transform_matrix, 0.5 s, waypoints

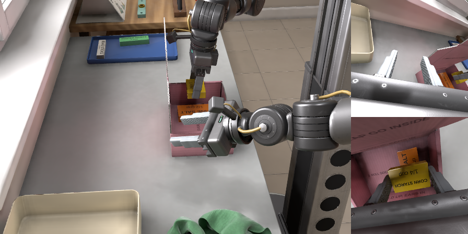R 272 -50 105, 16 -1 -99, -6 -100 0, 73. L 345 266 193, 76 -53 -38, -47 -85 25, 50. Base. Camera 429 1035 775, -8 -81 -58, -99 11 -3
right matrix: 0.986 -0.059 0.159 0.272 -0.058 -0.998 -0.011 -0.050 0.159 0.002 -0.987 0.105; gripper: 0.073
left matrix: 0.460 -0.465 0.756 0.345 0.013 -0.848 -0.530 0.266 0.888 0.254 -0.384 0.193; gripper: 0.050
base: 0.000 0.000 0.000

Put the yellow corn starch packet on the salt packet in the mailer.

right matrix: 0.985 -0.057 0.160 0.272 -0.056 -0.998 -0.010 -0.050 0.160 0.001 -0.987 0.073; gripper: 0.070
left matrix: 0.460 -0.465 0.756 0.345 0.014 -0.848 -0.530 0.267 0.888 0.255 -0.383 0.193
